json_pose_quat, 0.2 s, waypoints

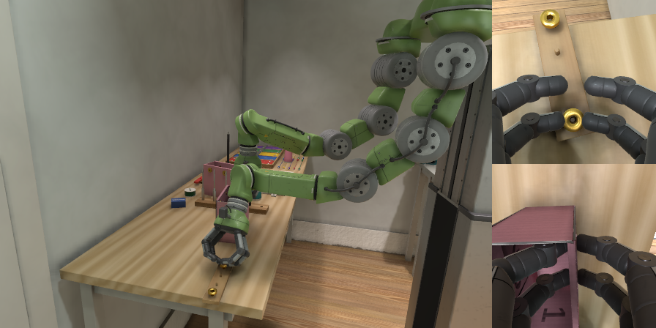R 548 -59 109, 1 0 -100, -100 2 -1, 0, tips 19 -9 143, 18 8 143, -18 8 143, -18 -8 143. L 572 243 23, 16 59 -79, 96 -27 -1, 13, tips 19 16 131, 18 -13 131, -18 -16 131, -18 15 131. Base. Camera 403 958 487, 14 -96 -25, -99 -15 2
{"right": {"position": [0.548, -0.059, 0.109], "rotation": [0.002, -0.699, 0.715, -0.002], "gripper": 0.000, "thumb": [0.019, -0.009, 0.143], "index": [0.018, 0.008, 0.143], "middle": [-0.018, 0.008, 0.143], "ring": [-0.018, -0.008, 0.143]}, "left": {"position": [0.572, 0.243, 0.023], "rotation": [0.197, -0.755, -0.572, -0.254], "gripper": 0.013, "thumb": [0.019, 0.016, 0.131], "index": [0.018, -0.013, 0.131], "middle": [-0.018, -0.016, 0.131], "ring": [-0.018, 0.015, 0.131]}, "base": [0.000, 0.000, 0.000]}

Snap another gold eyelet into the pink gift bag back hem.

{"right": {"position": [0.548, -0.060, 0.107], "rotation": [0.001, -0.699, 0.715, -0.001], "thumb": [0.019, 0.006, 0.135], "index": [0.018, -0.010, 0.135], "middle": [-0.018, -0.010, 0.134], "ring": [-0.018, 0.015, 0.130]}, "left": {"position": [0.572, 0.243, 0.022], "gripper": 0.010, "thumb": [0.019, 0.015, 0.129], "index": [0.018, -0.010, 0.128], "middle": [-0.018, -0.011, 0.129], "ring": [-0.018, 0.011, 0.129]}}
